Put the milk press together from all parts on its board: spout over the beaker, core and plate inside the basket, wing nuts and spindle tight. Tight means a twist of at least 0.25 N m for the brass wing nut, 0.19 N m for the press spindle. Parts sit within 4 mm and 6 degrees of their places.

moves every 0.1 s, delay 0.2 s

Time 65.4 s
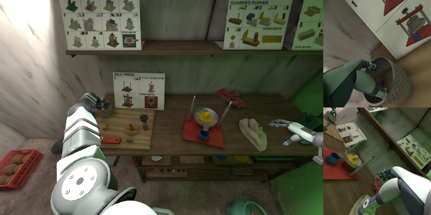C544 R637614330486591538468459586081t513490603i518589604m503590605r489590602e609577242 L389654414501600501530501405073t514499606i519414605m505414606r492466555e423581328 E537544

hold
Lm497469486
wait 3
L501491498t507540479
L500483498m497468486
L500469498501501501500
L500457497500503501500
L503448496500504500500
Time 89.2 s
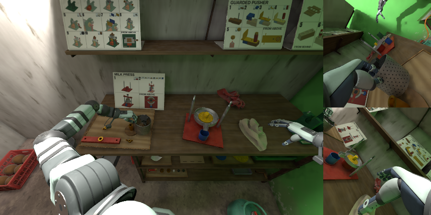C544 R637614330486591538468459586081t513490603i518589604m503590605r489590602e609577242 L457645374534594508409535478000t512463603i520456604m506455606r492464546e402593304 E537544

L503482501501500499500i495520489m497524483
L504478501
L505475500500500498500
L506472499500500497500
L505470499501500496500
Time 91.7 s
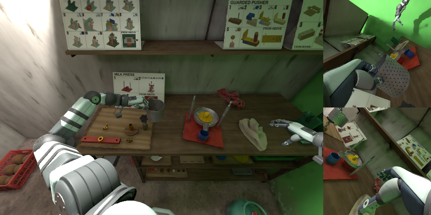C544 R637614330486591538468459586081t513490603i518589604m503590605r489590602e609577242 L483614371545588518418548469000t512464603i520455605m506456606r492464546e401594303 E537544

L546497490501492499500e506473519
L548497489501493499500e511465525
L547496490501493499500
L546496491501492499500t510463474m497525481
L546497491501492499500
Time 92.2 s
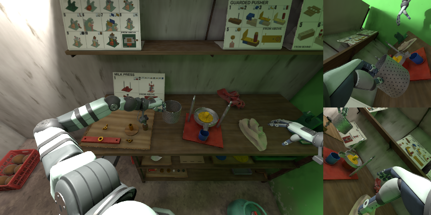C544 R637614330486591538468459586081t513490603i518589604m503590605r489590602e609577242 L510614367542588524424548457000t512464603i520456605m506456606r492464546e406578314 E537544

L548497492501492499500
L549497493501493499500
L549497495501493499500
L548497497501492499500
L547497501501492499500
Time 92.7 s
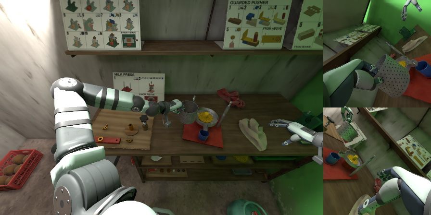C544 R637614330486591538468459586081t513490603i518589604m503590605r489590602e609577242 L534614365538588529430548447000t512464603i520456605m506456606r492464546e432550329 E537544

L547496505501492499500
L544496511501492499500
L542497518501492499500
L538500523500492499500
L533505524500492499500
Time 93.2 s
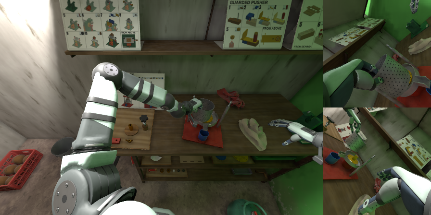C544 R637614330486591538468459586081t513490603i518589604m503590605r489590602e608577242 L558613372533588535439548437000t512464603i520455605m506456606r492464546e464544333 E537544

L523514519501494499500
L512521511501496499500
L503522505501497499500
L498517501m497526480
R496498497500500500500 L497511500e505513503
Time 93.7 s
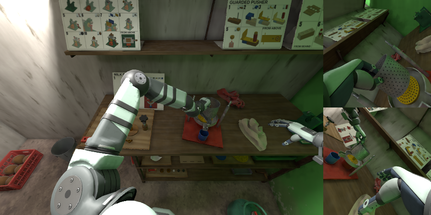C544 R637614330486591538468459585081t513490603i518589604m503590605r489590602e608577242 L567623379531587537445548432000t512464603i520455605m506456606r492464546e480551333 E537544

L498506499e503509502
L498503499501500500500e503506501
L498501499e504505501
hold
hold
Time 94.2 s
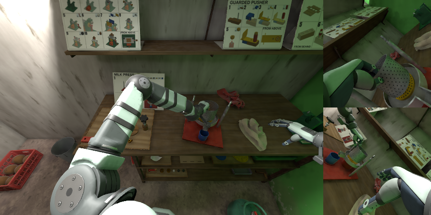C544 R637614330486591538468459586081t513490603i518589604m503590605r489590602e608577242 L567626379530587538444548432000t512464603i520455605m505456606r492464546e481554334 E537544

hold
hold
hold
L498498500
hold
hold
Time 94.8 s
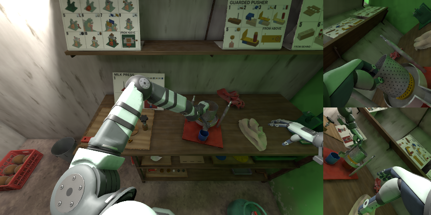C544 R637614330486591538468459586081t513490603i518589604m503590605r489590602e608577242 L566627379530587538444549432000t512464603i520455605m505456606r492464546e480555334 E537544

hold
L498501498502500499500
L499504497
L499507497502500500500
L500506498
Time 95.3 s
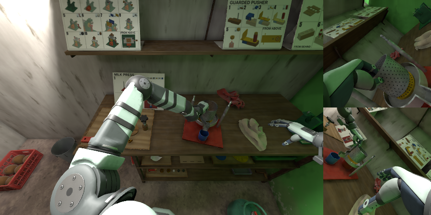C544 R637614330486591538468459586081t513490603i518589604m503590605r489590602e608577242 L566628379530587539445549433000t512464603i520456605m505456606r492464546e481555335 E537544

L499506498
L499505498
L499504498
L499503498
Lt510464474m497526479
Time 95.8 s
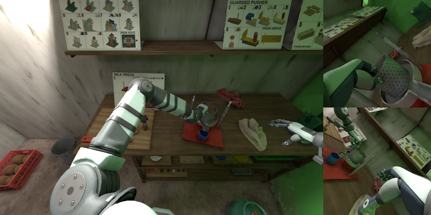C544 R637614330486591538468459586081t513490603i518589604m503590605r489590602e608577242 L566632379530587540445550433000t512464603i520455605m505456606r492464546e482557335 E537544

L499500500
hold
hold
hold
L499499499t505479490i497510495m498515491
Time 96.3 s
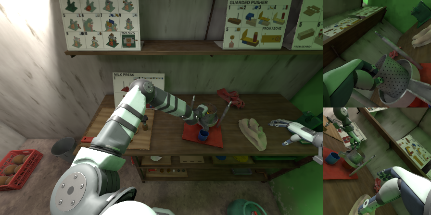C544 R637614330486591538468459586081t513490603i518589604m503590605r489590602e608577242 L567633379530587540444550433000t512464604i519455605m506456606r492464546e483558335 E537544

Lt499500500i500501500m500501500
Lt500501500i501500500m500499500
Li501499500
Lt501499499m500499499
Lt501500499i500499499
Lt501504499i500495499m499496499
Lt501509500i500490500m500490499r500501504
Lt501512501i500489501m499488499r500502506
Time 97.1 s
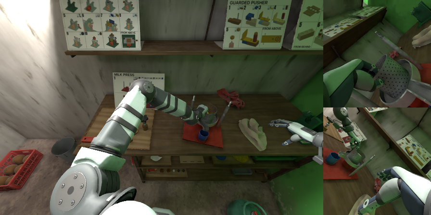C544 R637614330486591538468459586081t513490603i518589604m503590605r489590602e608577242 L567633379530586540445550434003t512468603i520452604m506452606r492464546e483558335 E537544

Lt500508501i500493501m500493500r500502507
Li500498501
Li500501500m500501500r500500503
hold
hold
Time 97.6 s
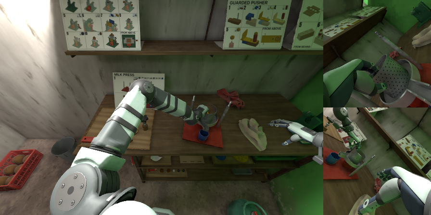C544 R637614330486591538468459586081t513490603i518589604m503590605r489590602e608577242 L567633379530586540445550434023t513478604i520442606m505443605r492466554e483558335 E537544

Lr500500501
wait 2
L499493499t500504500i500496500m500496500
L499486499t500507500i500492500m500492500
L498476499t500508500i500492500m500492500
L497471499t500505500
L491475499499499501500
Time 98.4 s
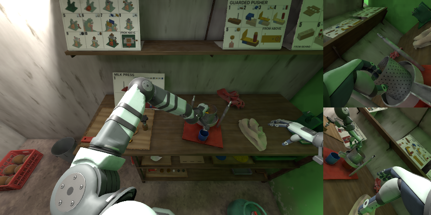C544 R637614330486591538468459586081t513490603i518589604m503590605r489590602e608577242 L566626379530586540445550434036t512485604i520436605m505436605r492466556e481555334 E537544

L482484499498498502500
L468494500497496502500
R496499498 L455499500496495503500e467495504
L447502499496495503500
L444503499495495503500
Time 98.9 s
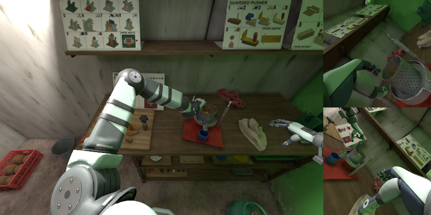C544 R637614330486591538468459586081t513490603i518589604m503590605r489590602e608577242 L554621379526589538446546429039t512486604i520435605m505435605r492466556e470548335 E537544

L444504499495494503500
L445504499495494504500
L445503498495494504500
L445503499494494503500
L444504499494494503500e453510490
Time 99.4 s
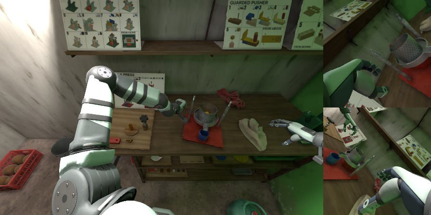C544 R637614330486591538468459586081t513490603i518589604m503590605r489590602e609577242 L526623378517593532452536420039t512486604i520435605m505435605r492466556e448546333 E537544

L443504499494494503500
L443504499494494503500
L444503499494494503500
L444503498494494503500
L445503498495494502500
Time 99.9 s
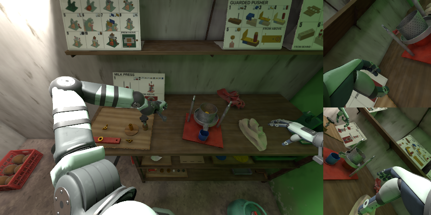C544 R637614330486591538468459586081t513490603i518589604m503590605r489590602e609577242 L494626377510597522460524412039t512486604i520435605m505435605r492466556e421555324 E537544

L448505497494495502500e463573472
L450507497494495502500e477569473
L446510498494494503500e484545473
L446512498494493503500e487530474
L448518498494493503500e492525477
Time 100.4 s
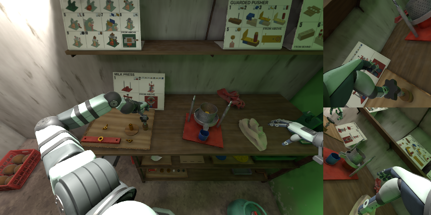C544 R637614330486591538468459586081t513490603i518589604m503590605r489590602e609577242 L467630376505599512468513406039t512486604i520435605m505435605r492466556e403587309 E537544

L452525498493493502500
L463533498494494502500
L477537499496495502500
L490530499497497501500
L497520499
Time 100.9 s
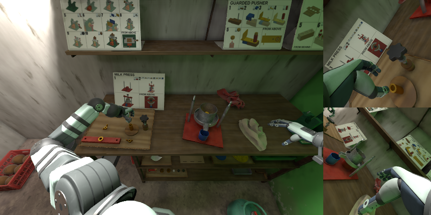C544 R637614330486591538468459586081t513490603i518589604m503590605r489590602e609577243 L449644376502600503477504403039t512486604i520435605m505435605r492466556e400598298 E537544

L500509499500499500500
L500503498
L500500498
hold
hold
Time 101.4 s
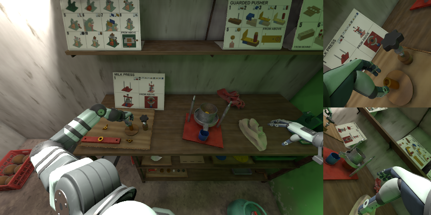C544 R637614330486591538468459586081t513490603i518589604m503590605r489590602e609577243 L448650376502600502478502402039t512486604i520435605m505435605r492466556e400599297 E537544

L500499499
hold
hold
L501499498
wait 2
L501499499
hold
L500501498
L500505497500500501500
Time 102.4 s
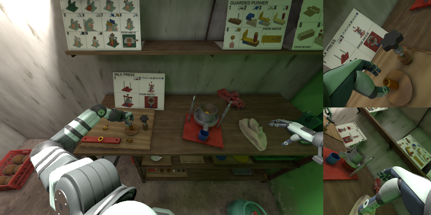C544 R637614330486591538468459586081t513490603i518589604m503590605r489590602e609577242 L449650376502600502478502402039t512486604i520435605m505435605r492466556e400599298 E537544

L499511497e502505500
L499517497500500501500e502507498
L499520497500500501500e502507498
L500516498e502505499
L500510498
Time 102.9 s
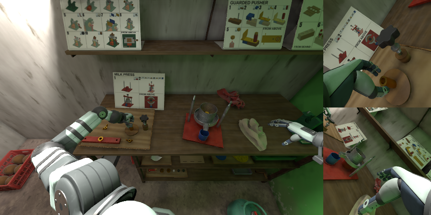C544 R637614330486591538468459586081t513490603i518589604m503590605r489590602e609577242 L449657375500600501478501402039t512486604i520435605m505435605r492466556e401601296 E537544

L500504499
L500501498
L500500499
hold
hold
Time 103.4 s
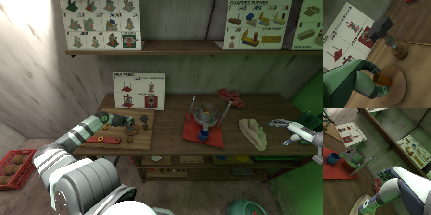C544 R637614330486591538468459586081t513490603i518589604m503590605r489590602e609577242 L449660375500600501478501402039t512486604i520435605m505435605r492466556e401602296 E537544

hold
Lt500497500i500502500m500503500
Lt500495500i500505500m500505500
Lt500495500m500505500
Lt500496500i500505500m500505500
Lt500496500i500505500m500505500
Li500505500m500505500
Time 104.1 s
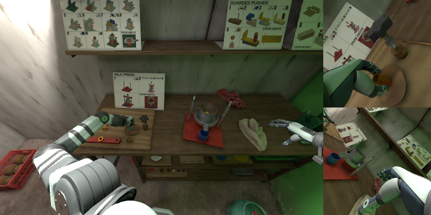C544 R637614330486591538468459586081t513490603i518589604m503590605r489590602e609577242 L449660375500600501478501402030t513482604i520439605m505439605r492466556e401602296 E537544

Lt500497500i500505500m500505500
Lt500496500i500505500m500505500
Lt500501500i500501500m500501500
Lt500496499i499501499m500503498r500500499
Lt501490498i499503499m500505498r500500497
Lt501487496i499505498m500506497
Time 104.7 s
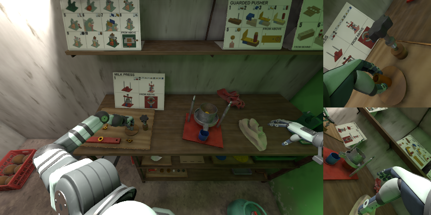C544 R637614330486591538468459586081t513490603i518589604m503590605r489590602e609577242 L449660375500600501478501402021t513479604i520445605m505445605r492466555e401602296 E537544

Lt501488497i499506499
Lt501488497i499507499m500507498r500500498
Lr500500498
Li499506498r500500498
Lr500500498
L500496498
L500491498r500499498
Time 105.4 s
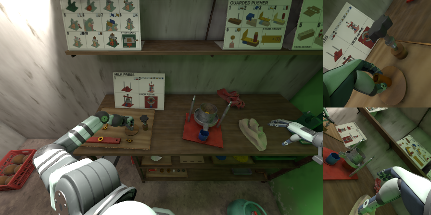C544 R637614330486591538468459586081t513490603i518589604m503590605r489590602e609577242 L449660375500600501478501402019t513478604i520446605m506445606r492466550e401603296 E537544

L501480499500501500500
L501467499500502500500
L501454499500503500500m499507497r500499498
L500446498500504500500
L501441499500504500500
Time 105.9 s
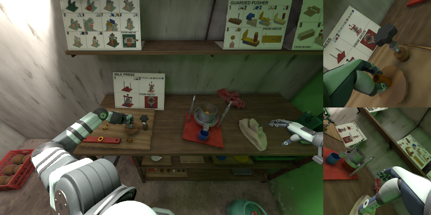C544 R637614330486591538468459586081t513490603i518589604m503590605r489590602e609577242 L449651375500600501476501403020t513478604i520446605m506445606r492465548e400598298 E537544

L503440498500505500500e501470517
L512444498500506500500e503467520
L527455497499506500500
L542467497500506500500
L552480497500506500500
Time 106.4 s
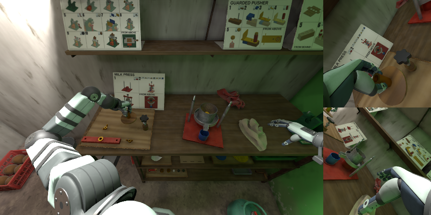C544 R637613330486591538468459586081t513490603i518589604m503590605r489590602e609577242 L454620375500600501467501406019t513478604i520446605m505446605r492464547e401584307 E537544

L556490496500506500500
L558494495500506500500
L558494495500506500500
L557494495500505500500
L558494495500505499500
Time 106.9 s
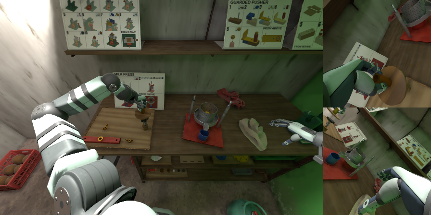C544 R637614330486591538468459586081t513490603i518589604m503590605r489590602e609577242 L482615374500600501457501410019t513478604i520446605m505446605r492464547e413564320 E537544

L559494495501506499500
L558494495501506499500t499487497r500499500
L558493495500506499500
L557493495500506500500
L557493495500506500500
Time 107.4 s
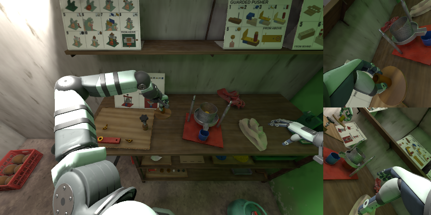C544 R637614330486591538468459586081t513490603i518589604m503590605r489590602e609576242 L509613372500600501449501414019t512478604i520446605m505446605r492464547e437549331 E537544

L557494495500506500500
L557494495500505499500
L557494497501505499500e554500502
L556494502501506499500
L554494510501506500500
